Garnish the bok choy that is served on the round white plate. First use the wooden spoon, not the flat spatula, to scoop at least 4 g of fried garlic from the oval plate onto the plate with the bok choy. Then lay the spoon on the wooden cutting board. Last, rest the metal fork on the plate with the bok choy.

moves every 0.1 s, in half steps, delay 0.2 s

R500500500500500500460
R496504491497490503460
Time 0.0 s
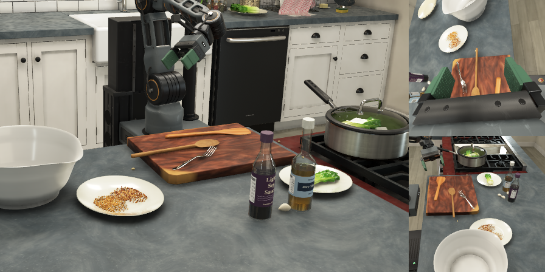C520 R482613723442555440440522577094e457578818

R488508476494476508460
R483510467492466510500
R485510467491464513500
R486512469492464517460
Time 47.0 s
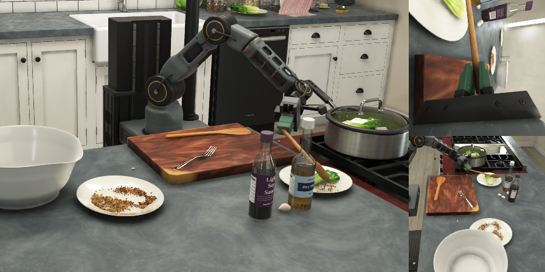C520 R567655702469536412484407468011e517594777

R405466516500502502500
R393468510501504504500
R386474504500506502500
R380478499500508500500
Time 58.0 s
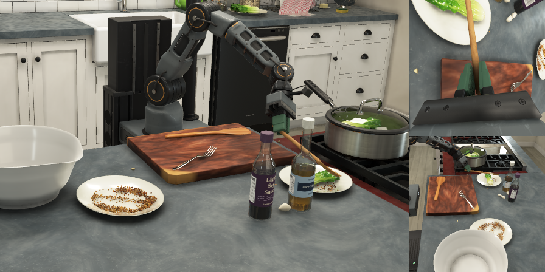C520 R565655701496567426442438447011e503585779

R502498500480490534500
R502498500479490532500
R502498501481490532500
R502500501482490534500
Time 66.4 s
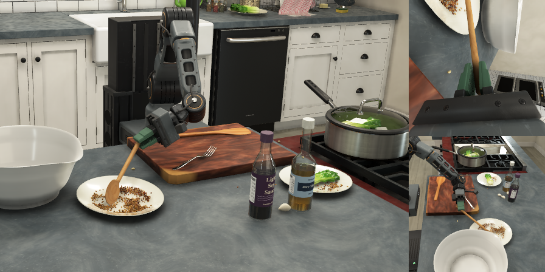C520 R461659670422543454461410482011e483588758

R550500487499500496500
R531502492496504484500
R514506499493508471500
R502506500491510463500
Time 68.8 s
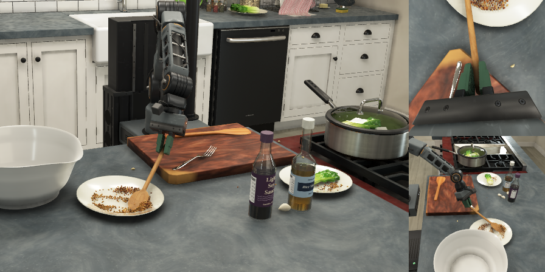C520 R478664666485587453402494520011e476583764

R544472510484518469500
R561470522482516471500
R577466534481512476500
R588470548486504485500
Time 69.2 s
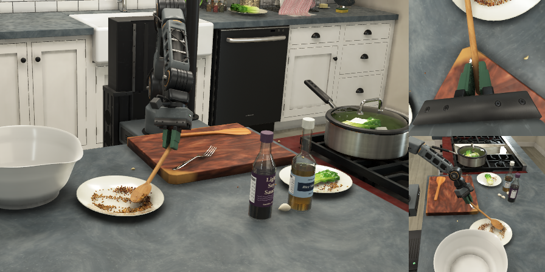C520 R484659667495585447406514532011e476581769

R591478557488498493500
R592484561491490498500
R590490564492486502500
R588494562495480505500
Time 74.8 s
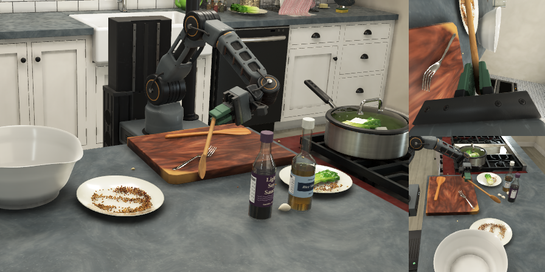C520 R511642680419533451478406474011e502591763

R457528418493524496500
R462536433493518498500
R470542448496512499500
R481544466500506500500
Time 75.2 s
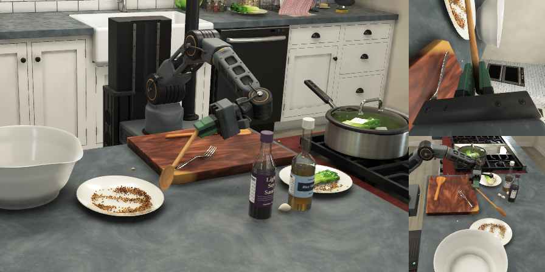C520 R500646662411534468470406483011e503604747

R491540480
R498524492500500502500
hold
R500500500500500500500
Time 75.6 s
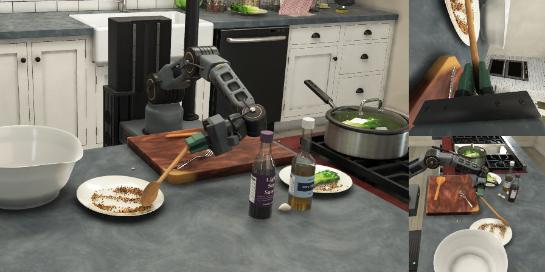C520 R495654654410534474469406486011e503614739

hold
R500500500
R502502500
R502506500
R500510500
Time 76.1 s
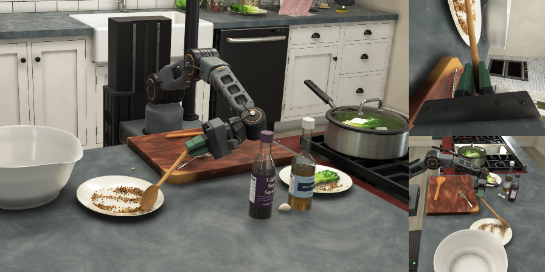C520 R495656654410534474469406485011e503615739

R500500500500500500500
hold
hold
hold
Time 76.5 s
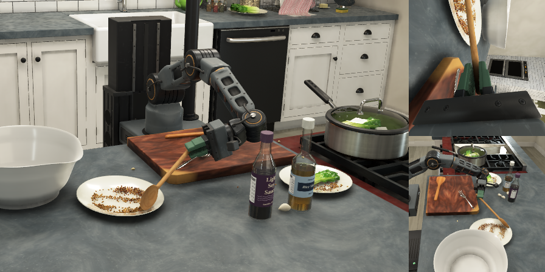C520 R495656654409533474470406486011e503616739

hold
hold
R482508517502500500500
R463518534
R451516541
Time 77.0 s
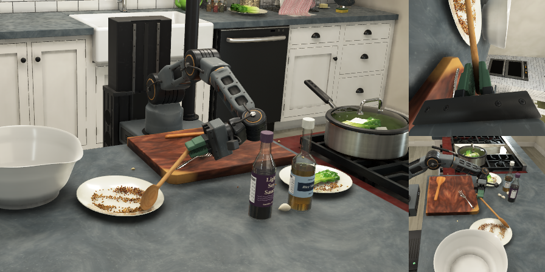C520 R495656654409534474469406486011e503616739

R452508539
R452502539500502500500
R450498537500500500500
R439480530500488498500
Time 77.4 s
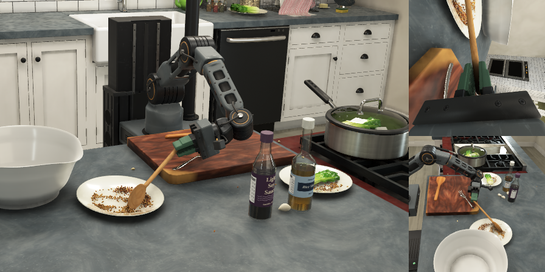C520 R486659662409534474469406485011e499606743

R427464523497476497500
R409466517495468495500
R399482509495466495500
R394496504497466497500
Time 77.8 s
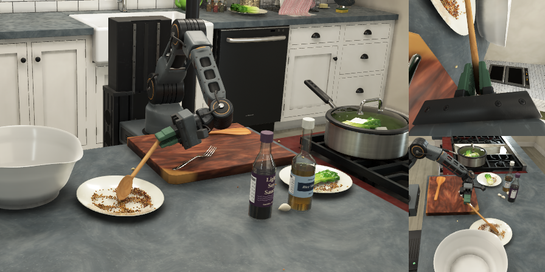C520 R472654668414534463470406483011e491595751

R391502501497468497500
R392504496497468495500
R392506490497468495500
R394508488499470494500
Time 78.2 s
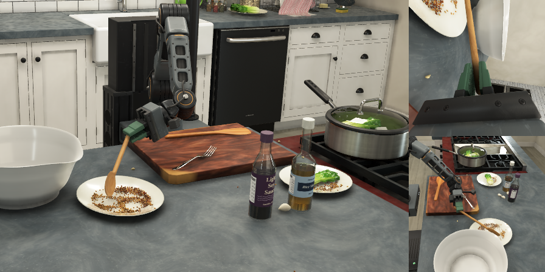C520 R450653669426535443472406479011e478585762

R395514485499470494500
R405528483497472495500
R424542486497474497500
R475538498500484498500
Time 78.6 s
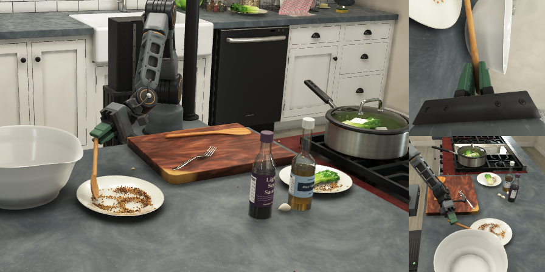C520 R428656666442537427474407474011e468583766

R522524513
R549512521
R551504520
R550502518
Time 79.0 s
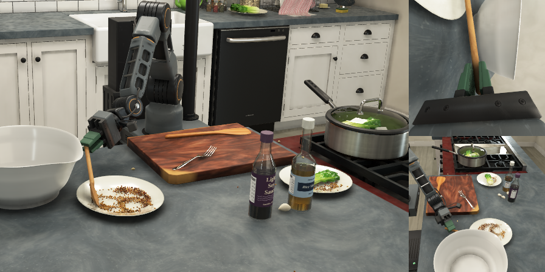C520 R425662667450537422475407473011e463584763

R551500520
R551500520
R551500520
R551502520
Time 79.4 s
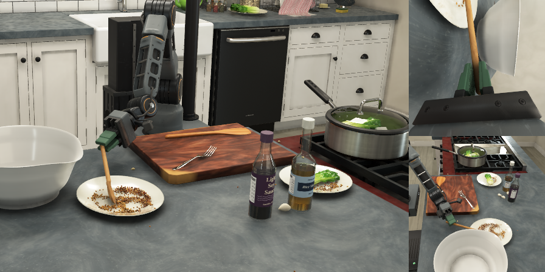C520 R435662671449537422475407473011e467583766

R549498521
R546478519502510501500
R546458519502524500500
R547456521502532500500
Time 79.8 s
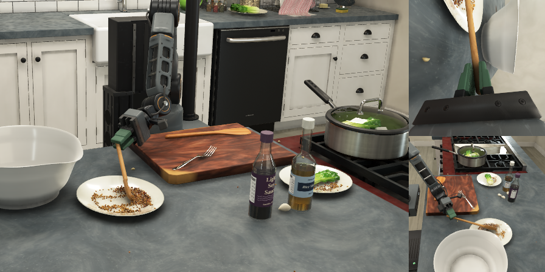C520 R445662675449537422475407472011e471581770

R546468526502534500500
R543482524502536500500
R543488522501536498500
R540492521501536498500
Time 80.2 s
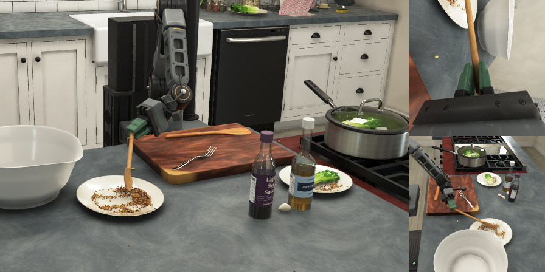C520 R455655681433539436469408477011e476579774

R538494519502536500500
R535496518502536500500
R534498514500536500500
R533504510500536498500
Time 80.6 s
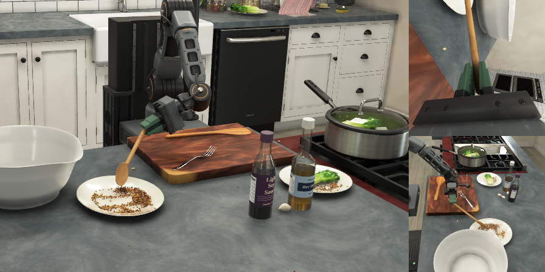C520 R464653685420541456462409484011e481581771

R532512504501534498500
R532528498501532498500
R529540493500526500500
R519532493500516500500
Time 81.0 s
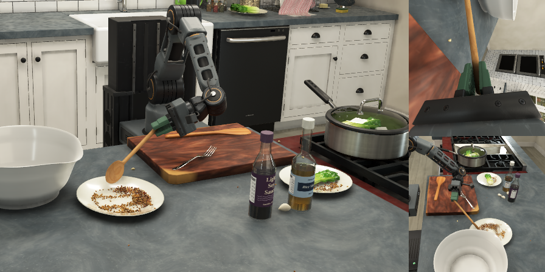C520 R470655687412543478458410493011e487585763

hold
hold
hold
hold
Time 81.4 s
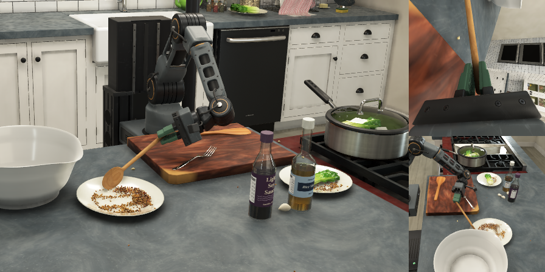C520 R474660686411542486457410498011e491591756

R519498485502502500500
R540498469
R552500460502502500500
R550500463
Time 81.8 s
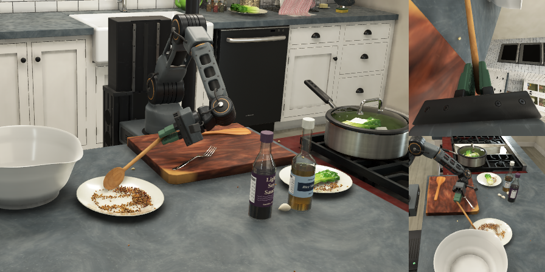C520 R476659684411543488457410498011e491592755

R551500464
R553500464
R553500464
R547502467500500498500
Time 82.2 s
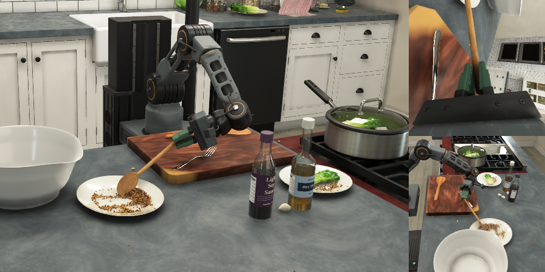C520 R487659676410543489457410498011e497599749

R530504480493504487500
R513506493483508475500
R502506500480510468500
R500508500479510466500
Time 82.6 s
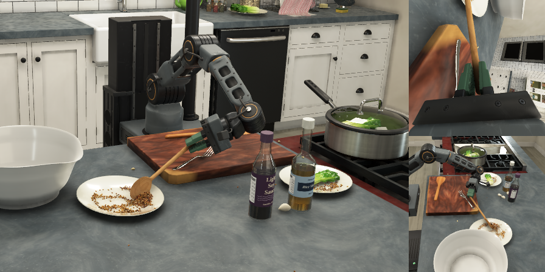C520 R495660671412547489453412502011e502606745

R504508499479510466500
R502508500481510468500
R504508499481510468500
R503510497481510466500
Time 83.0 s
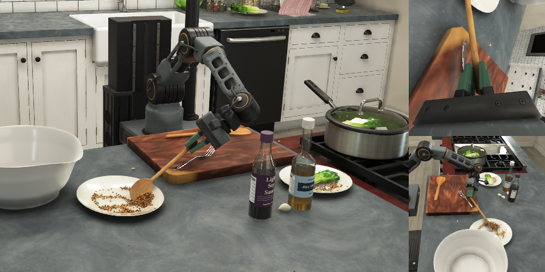C520 R496661671425564486434427520011e498601748

R503508497481510466500
R504508499481510468500
R506508499481510468500
R507506496481510466500
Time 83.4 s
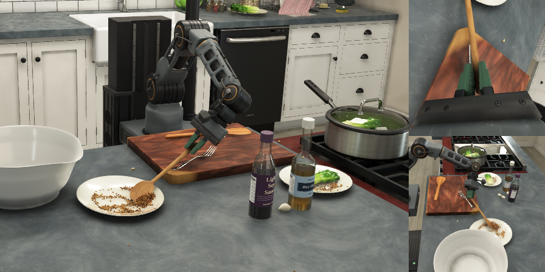C520 R496663670439577480422448535011e494596752

R507504496481510466500
R507502496481510466500
R507500496480510468500
R507498496482510469500
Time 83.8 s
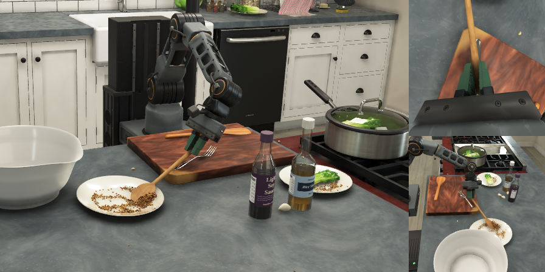C520 R498664670456585472416473548011e490591756

R506500499489506480500
R502500500
hold
hold
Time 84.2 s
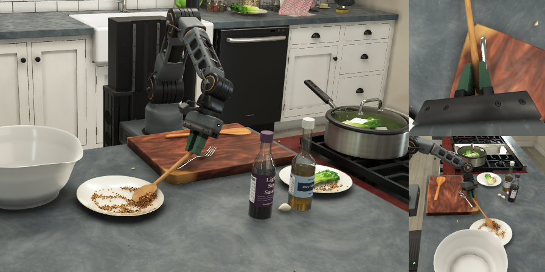C520 R499663669470588464416493554011e487588760

R504490501491504488500
R509480504481508476500
R517470512474508471500
R528470522475506473500
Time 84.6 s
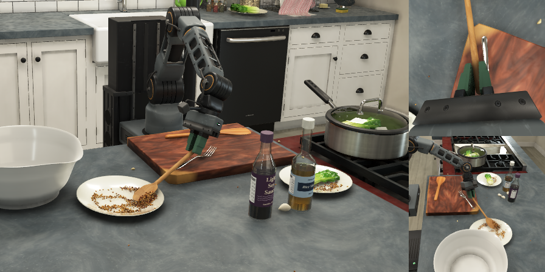C520 R499662669474588461417500556011e486587761

R551468537476502479500
R569466553477496483500
R580472564482488492500
R581480568487482499500
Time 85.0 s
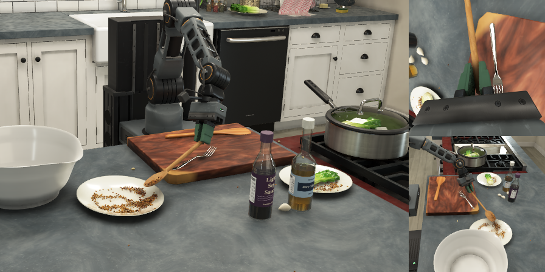C520 R507656675487583446421524556011e483581771

R577488567493474504500
R572494564495468505500
R562498559497464505500
R556502550500462506500
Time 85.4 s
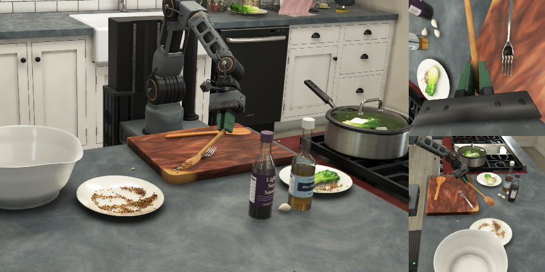C520 R523652689497578438414529541011e483578782

R550504541501462506500
R550506535501462506500
R552506532502462508500
R555506531501464510500
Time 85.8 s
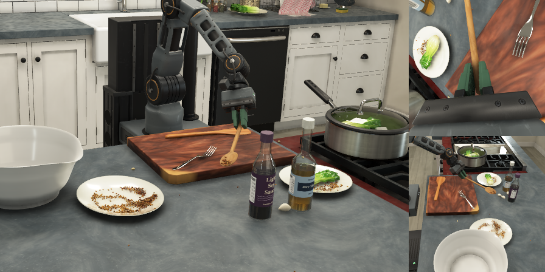C520 R535653699510578439405526517011e482576788

R558506525501466512500
R556506519502466516500
R550506510501468520500
R546506503500470523500
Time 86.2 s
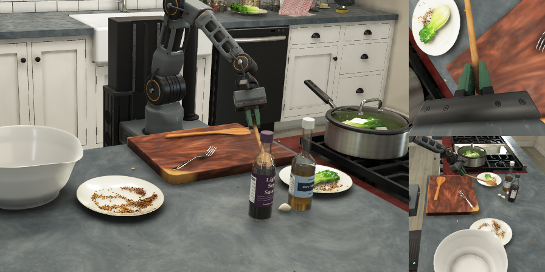C520 R547654705519580443402518492011e484577788

R543504497498472525500
R539504492499474527500
R534504487497476528500
R530502486496480526500
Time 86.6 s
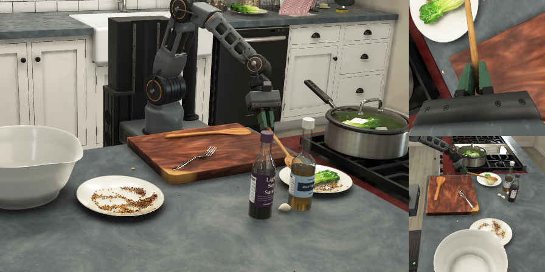C520 R556655705516583447404500471011e490579784

R518500489491484529500
R507498496488488534500
R500500500487492536500
R500498500485492537500
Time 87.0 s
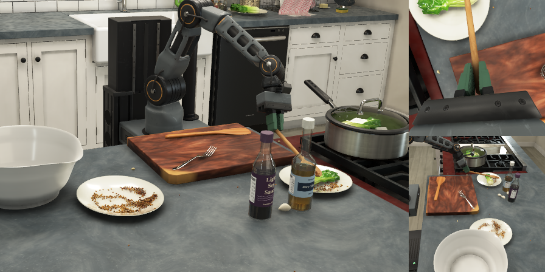C520 R561656703506584445411479459011e497582779

R500500498485492537500
R502498500487490536500
R500498500487490536500
R500498500487492536500
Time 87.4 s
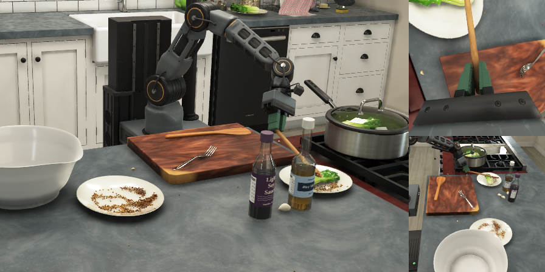C520 R561655703488577437423453458011e502584778

R502498500486492534500
R501498498487490536500
R502498500485490537500
R500498500485490537500
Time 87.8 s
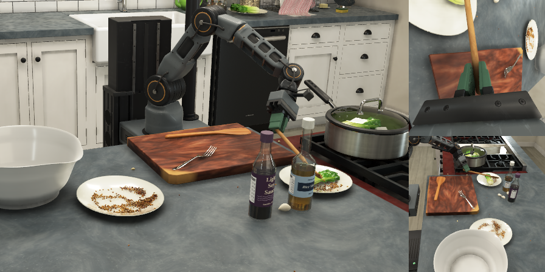C520 R561655703474565429441431458011e508587778

R502498500487490536500
R502498500487492536500
R502498500486492534500
R502498500486490533500
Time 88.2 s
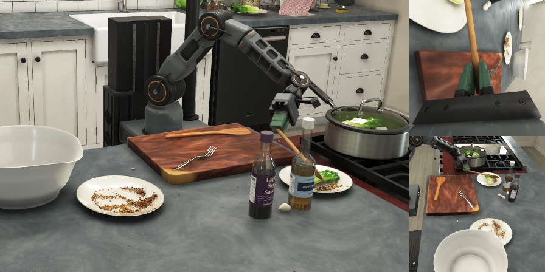C520 R562654703463549421464414463011e513591777

R500498500491494521500
R500500500496498509500
hold
hold
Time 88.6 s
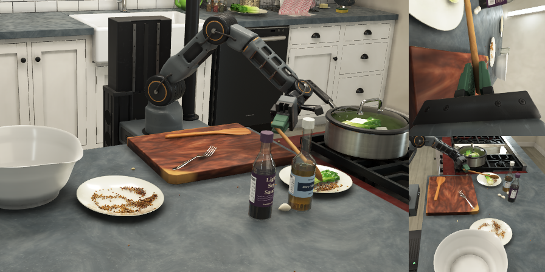C520 R562654703459536416483407469011e517594777

hold
R494498500500500500500
R465488501500498502500
R432478499499496504500
R403474493497496503500
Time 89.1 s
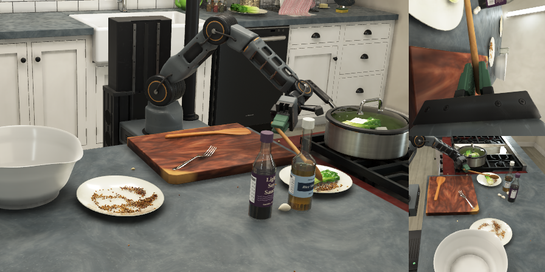C520 R562654703459535416484406469011e517594777

R394476488497496503500
R388482483497496503500
R385486479497498503500
R385492478496500501500
